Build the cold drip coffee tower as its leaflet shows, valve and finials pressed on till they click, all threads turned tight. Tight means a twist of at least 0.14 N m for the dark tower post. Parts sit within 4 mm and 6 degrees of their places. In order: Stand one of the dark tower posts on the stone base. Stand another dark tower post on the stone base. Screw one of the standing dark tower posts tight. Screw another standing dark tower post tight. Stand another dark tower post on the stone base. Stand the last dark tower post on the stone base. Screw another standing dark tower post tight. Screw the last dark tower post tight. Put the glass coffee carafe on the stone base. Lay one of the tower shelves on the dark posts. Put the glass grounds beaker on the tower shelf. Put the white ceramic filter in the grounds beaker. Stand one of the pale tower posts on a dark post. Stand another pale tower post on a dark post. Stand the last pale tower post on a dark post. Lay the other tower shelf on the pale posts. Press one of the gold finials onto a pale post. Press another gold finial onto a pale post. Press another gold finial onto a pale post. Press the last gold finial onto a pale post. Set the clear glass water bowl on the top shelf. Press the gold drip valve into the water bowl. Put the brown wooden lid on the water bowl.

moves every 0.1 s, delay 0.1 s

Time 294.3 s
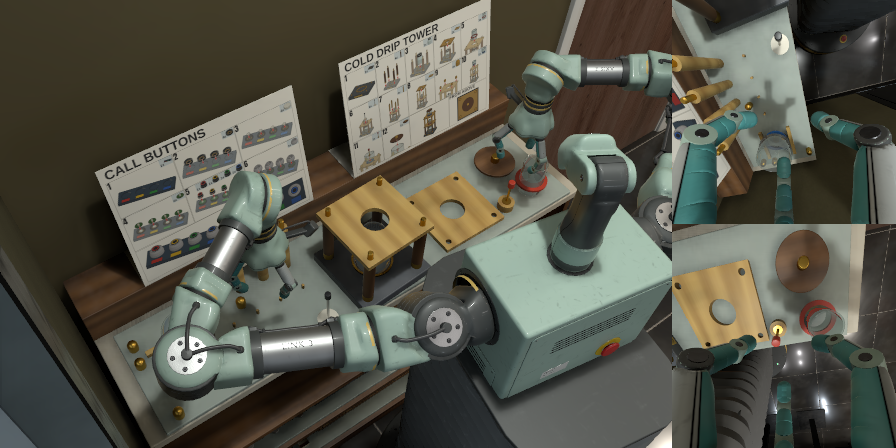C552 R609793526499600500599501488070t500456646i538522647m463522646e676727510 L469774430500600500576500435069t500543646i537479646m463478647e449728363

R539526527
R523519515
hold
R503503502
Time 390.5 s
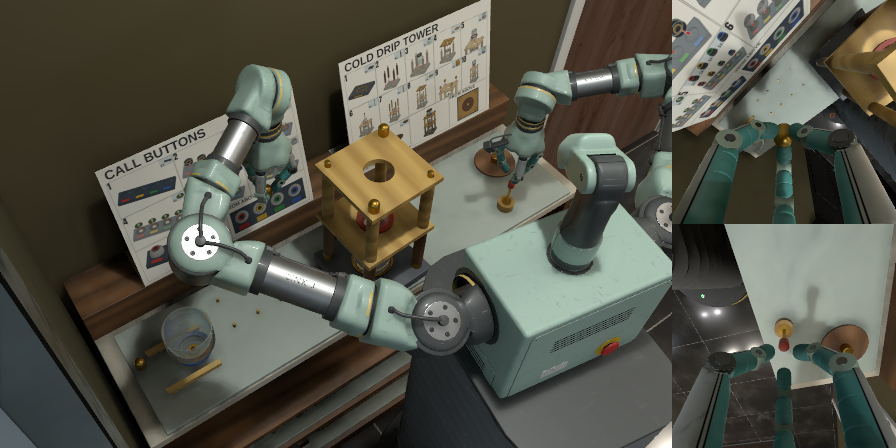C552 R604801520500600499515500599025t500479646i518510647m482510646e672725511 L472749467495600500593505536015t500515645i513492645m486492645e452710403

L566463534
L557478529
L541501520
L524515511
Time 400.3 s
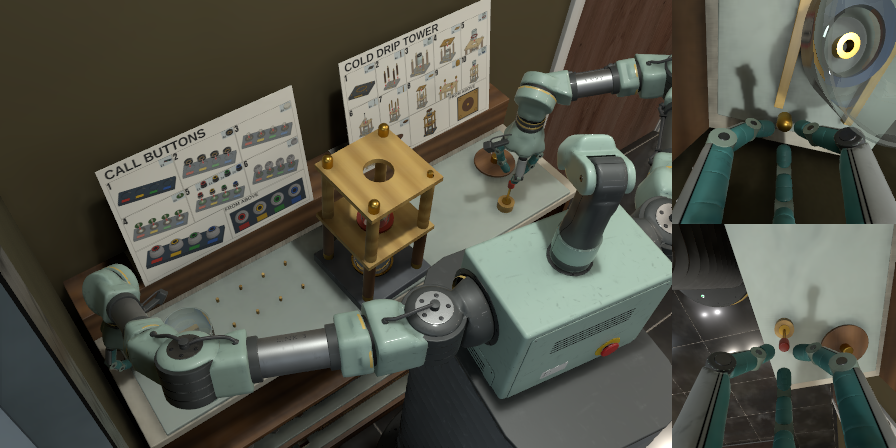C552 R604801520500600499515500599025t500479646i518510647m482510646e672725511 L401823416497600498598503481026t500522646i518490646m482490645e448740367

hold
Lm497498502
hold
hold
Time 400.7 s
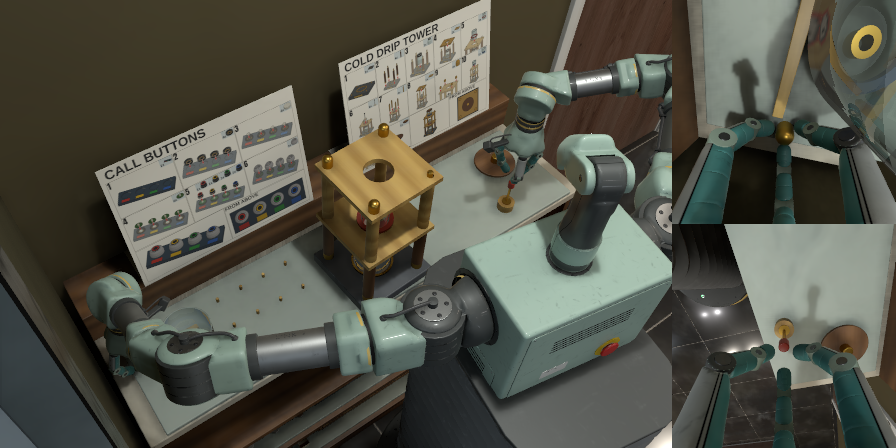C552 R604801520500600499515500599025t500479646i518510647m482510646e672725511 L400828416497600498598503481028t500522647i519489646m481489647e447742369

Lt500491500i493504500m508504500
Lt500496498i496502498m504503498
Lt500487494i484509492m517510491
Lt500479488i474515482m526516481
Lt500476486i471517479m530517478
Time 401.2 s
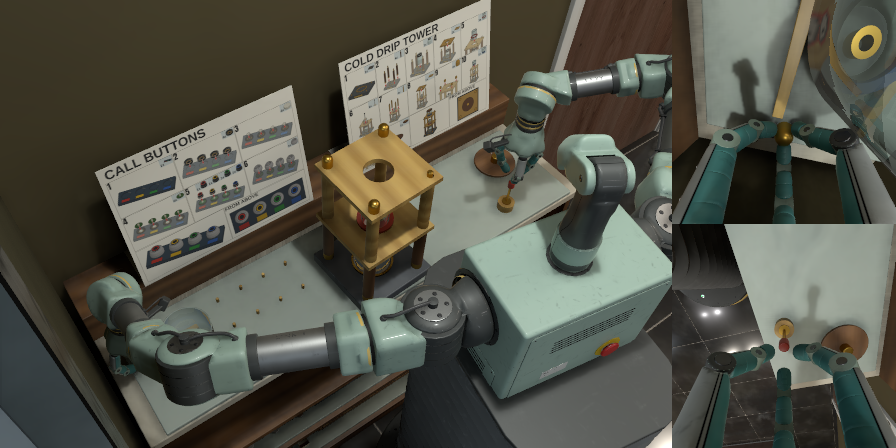C552 R604801520500600499515500599025t500479646i518510647m482510646e672725511 L400828416497600498598503481018t500517645i515491645m486492645e447742369

Lt500476486
L502498500500499500500
Li472516479
hold
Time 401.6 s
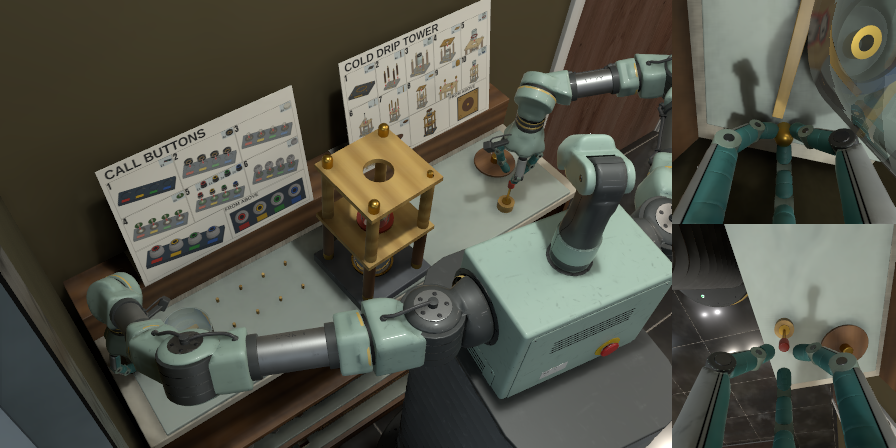C552 R604801520500600499515500599025t500479646i518510647m482510646e672725511 L400828416497600498598503481015t500516645i514492645m487492645e447742369

hold
L501483499
L501467499
L503445500
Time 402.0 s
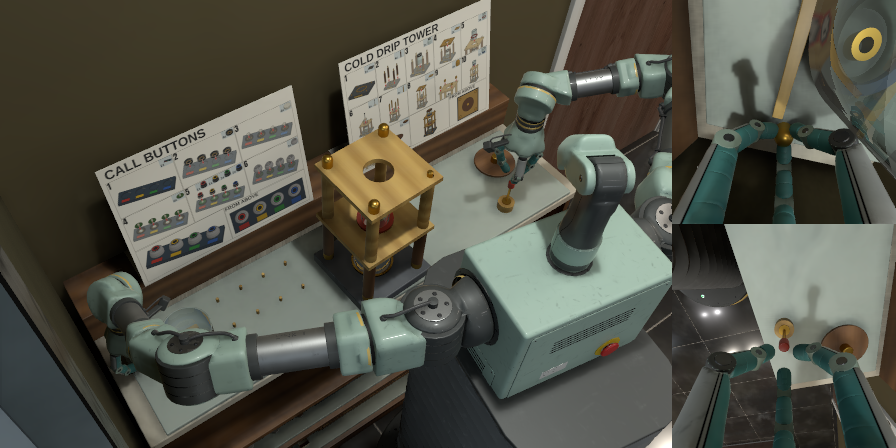C552 R604801520500600499515500599025t500479646i518510647m482510646e672725511 L401827416497600498598503481015t500516645i514492645m487492645e447741369

L508431501
L517423506
L527423510t500475484i469518475m531518475
L540429515t500474483i469519474m532518474
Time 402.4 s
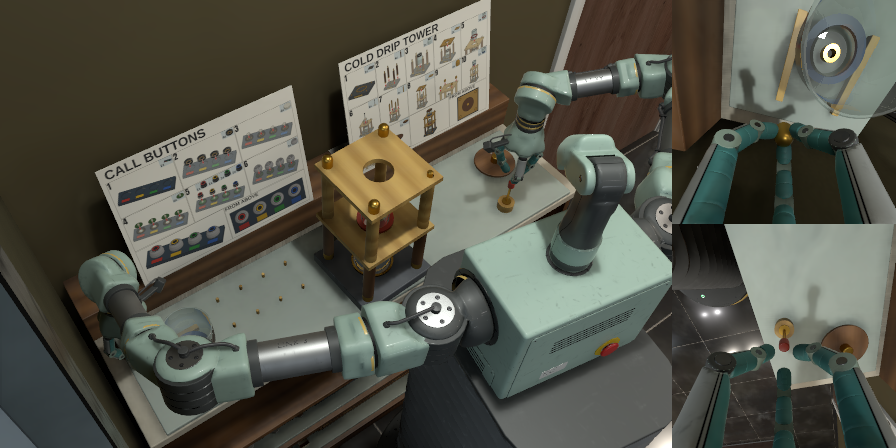C552 R604801520500600499515500599025t500479646i518510647m482510646e672725511 L402809416497600498598503481015t500516645i514492645m487492645e448737363

L551437519499500500500
L560446523t500474484
L566453526e499488506
Re499503501 L570458527e498487513
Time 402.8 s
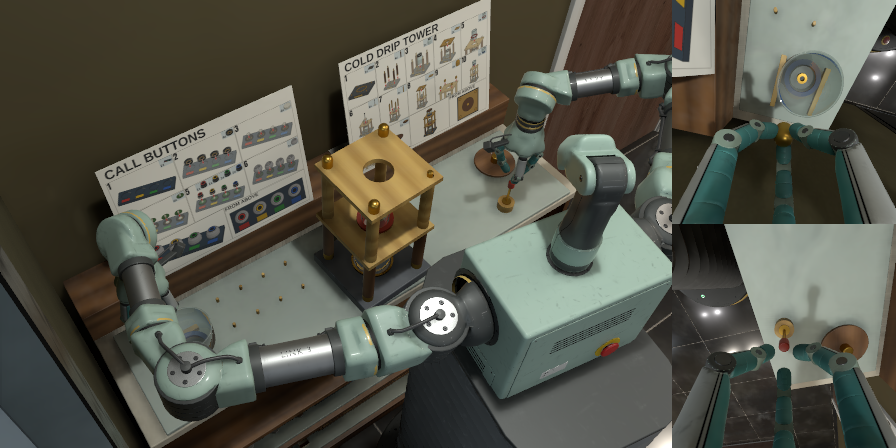C552 R604801520500600499515500599025t500479646i518510647m482510646e672725511 L416788422496600498598503481015t500515645i514492645m487492645e449735360

L572460528e497483517
L573461527
L573461527
L572461527
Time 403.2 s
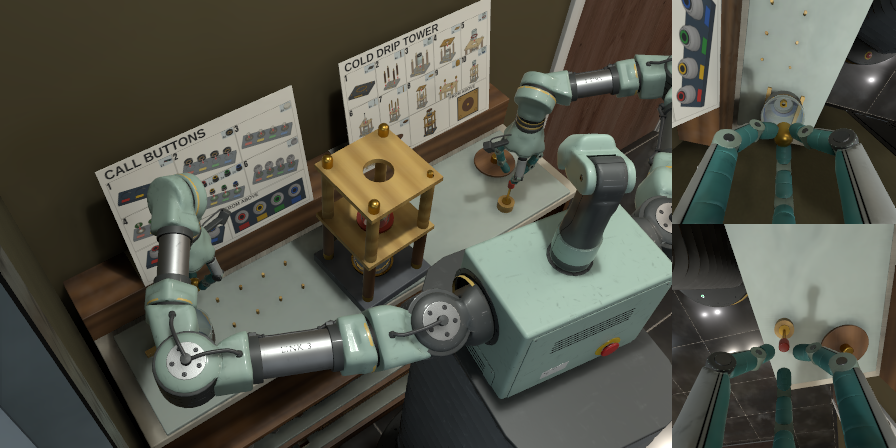C552 R604801520500600499515501599025t500479646i518510647m482510646e672726511 L438775431496600498598504481015t500515645i514492645m487492645e449730363

L572461527
L572461528
L572462527
L572462527
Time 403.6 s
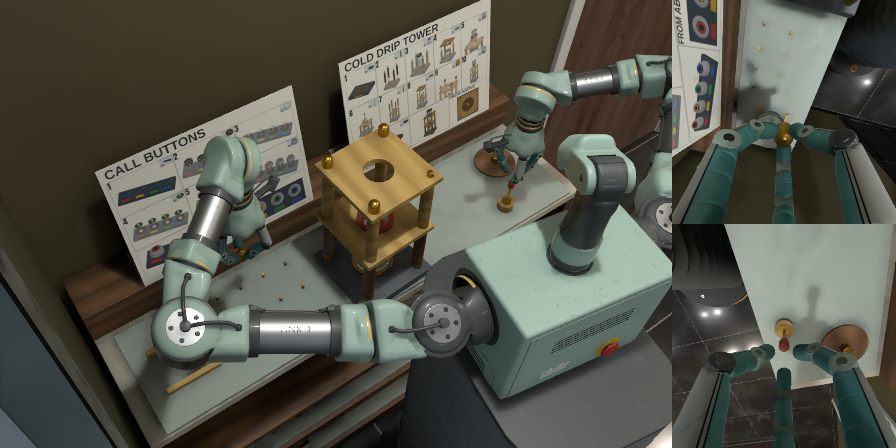C552 R604801520500600499515500599025t500479646i518510647m482510646e672726511 L460763440496600498598504481015t500515645i514492645m487492645e448722375

L572462527
L572461527
L572462527
L571462527
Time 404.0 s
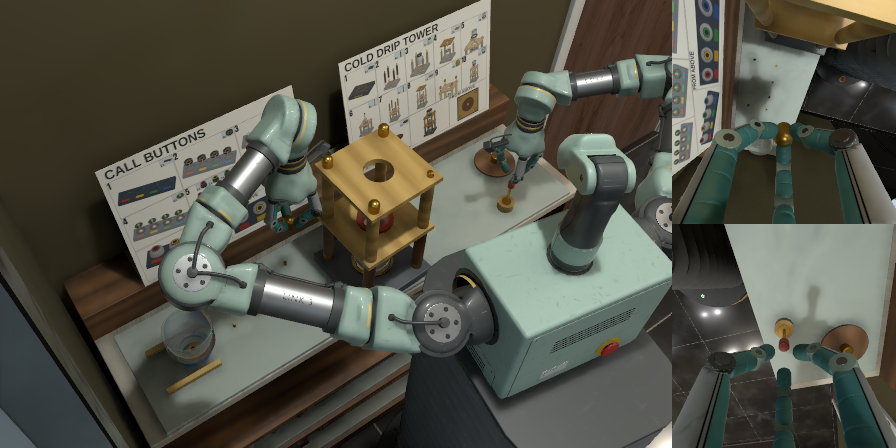C552 R604801520500600499515500599025t500479646i518510647m482510646e672726511 L483751449496600497598504481015t500515645i514492645m487492645e450712393

L571462527
L571461527
L571461527
L571462526
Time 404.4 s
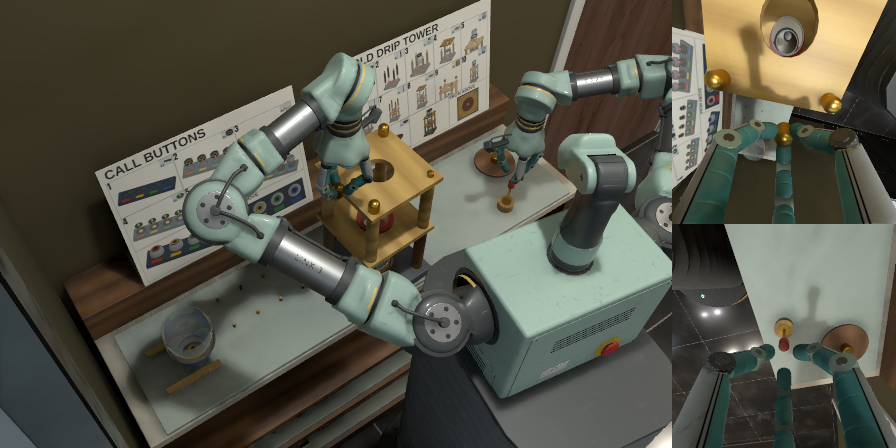C552 R604801520500600499515501599025t500479646i518510647m482510646e672726511 L505739458496600497598503481015t500515645i514492645m487492645e459702414

L571463526
L572470527
L572481527t500477486i471517477m528517478
L562508523t500475484i468519474m531519474
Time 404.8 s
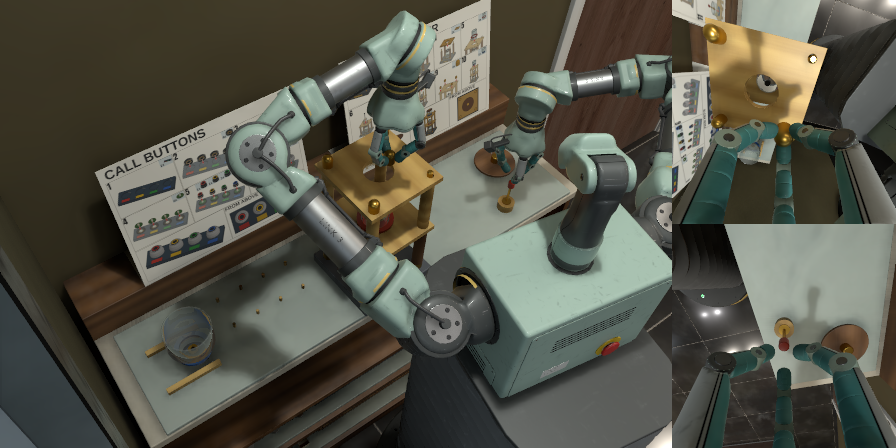C552 R604801520500600499515501599025t500479646i518510647m482510646e672726511 L528728467496600497598503481015t500515645i514492645m487492645e475691432

L548534517e529526547
L529547510
L514546504501501499500
L504531500
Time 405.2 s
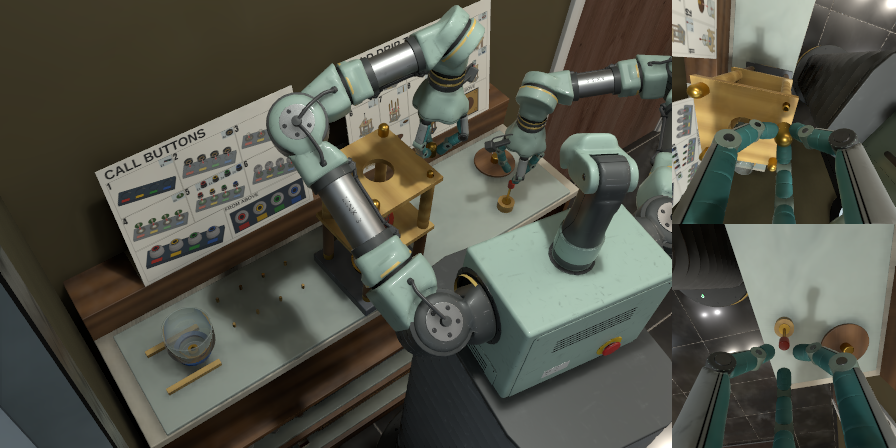C552 R605802520500600499515501599025t500479646i518510647m482510646e672726511 L546734474496600497598504481015t500515645i514492645m487492645e487695447

hold
hold
hold
hold
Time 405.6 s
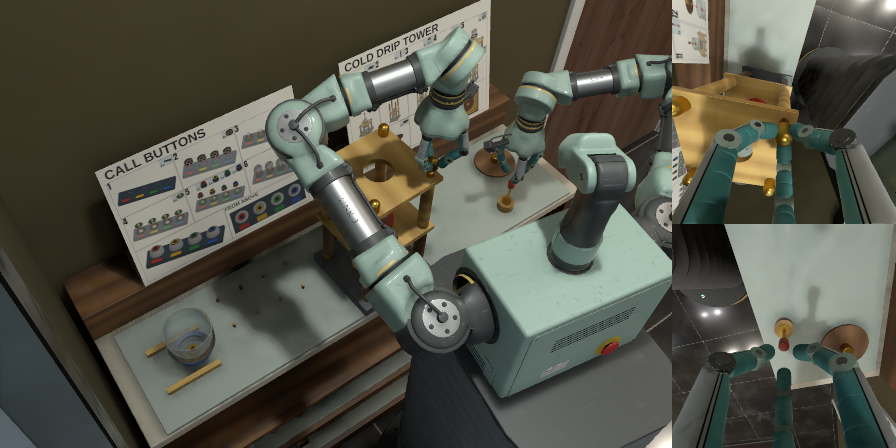C552 R604801520500600499515501599025t500479646i518510647m482510646e672726511 L547742474496600498598503480015t500515645i514492645m487492645e486701450

hold
hold
hold
L498499497
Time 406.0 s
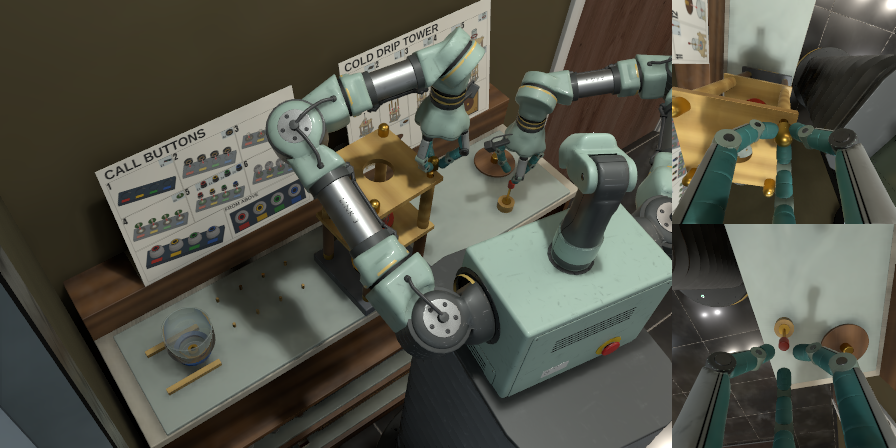C552 R604801520500600499515501599025t500479646i518510647m482510646e672726511 L547742474497600498598503480015t500515645i514492645m487492645e486701450

L497500497
hold
hold
hold
